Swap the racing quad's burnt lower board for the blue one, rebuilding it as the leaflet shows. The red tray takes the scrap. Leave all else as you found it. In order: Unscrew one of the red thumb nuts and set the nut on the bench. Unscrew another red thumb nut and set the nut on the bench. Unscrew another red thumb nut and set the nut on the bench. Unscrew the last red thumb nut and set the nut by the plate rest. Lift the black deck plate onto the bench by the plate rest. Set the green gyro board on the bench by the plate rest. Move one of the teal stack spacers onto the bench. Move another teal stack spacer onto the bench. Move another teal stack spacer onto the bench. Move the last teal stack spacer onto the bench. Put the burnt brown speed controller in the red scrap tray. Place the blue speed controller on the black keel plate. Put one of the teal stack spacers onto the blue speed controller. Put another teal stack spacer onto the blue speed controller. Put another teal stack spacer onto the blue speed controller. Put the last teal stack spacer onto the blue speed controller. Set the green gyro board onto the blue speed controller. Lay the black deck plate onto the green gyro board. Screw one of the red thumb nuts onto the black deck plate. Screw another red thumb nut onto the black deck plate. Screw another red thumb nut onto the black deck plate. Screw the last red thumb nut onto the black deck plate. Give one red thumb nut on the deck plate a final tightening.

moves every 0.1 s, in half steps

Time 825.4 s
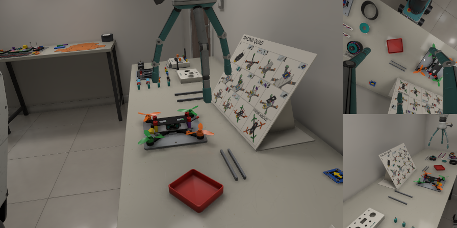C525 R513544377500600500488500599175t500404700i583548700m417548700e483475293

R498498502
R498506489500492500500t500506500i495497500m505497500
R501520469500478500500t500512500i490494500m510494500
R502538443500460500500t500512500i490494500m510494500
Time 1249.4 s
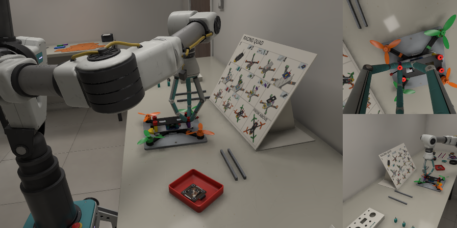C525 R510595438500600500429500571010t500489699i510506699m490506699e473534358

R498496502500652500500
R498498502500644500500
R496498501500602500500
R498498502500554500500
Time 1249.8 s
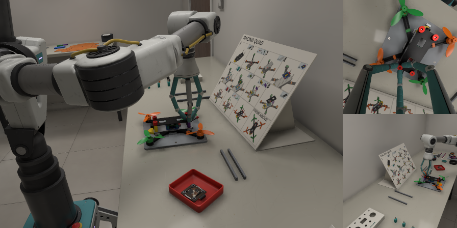C525 R510595438500600500496500600010t500489699i510506699m490506699e473533358

hold
Rm510491495
hold
hold
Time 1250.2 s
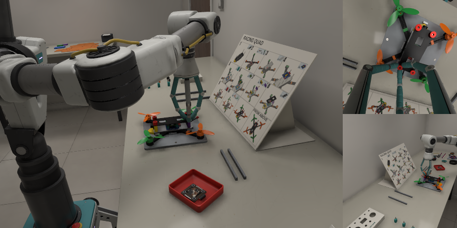C525 R510595438500600500500500600010t500489699i510506699m490505699e473533358

R498496502t500504498i495497498m505496498
Rt500501500i500500501m500501500
Rt500499500i501501500m499501500
Rt500498500i501501500m499501500
Rt500498500i502501499m498501500
Rt500497500i502501500m498501500
Rt500496500i503501500m497501500
Ri502501500m498501500
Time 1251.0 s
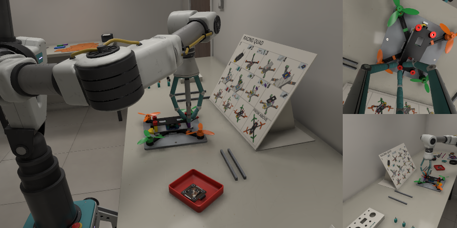C525 R510595438500600500500500600019t500484699i513508699m486508700e473533358

hold
hold
R498498502500474500500
R498498502500426500500
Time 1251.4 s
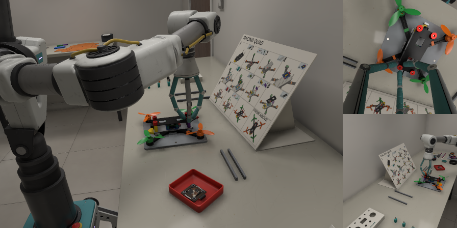C525 R510595438500600500492500600021t500483699i515509699m485508700e473533358

R498498502498384500500
R498498502498360500500
R498498502498352500500e500502500
R498498502500348500500
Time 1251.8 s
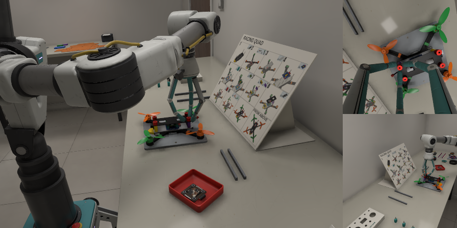C525 R510595438500600500423500564021t500483699i515509699m485508700e473534358

R498498502500348500500
R498498502500348500500
R498498502500350500500
R497496503500350500500
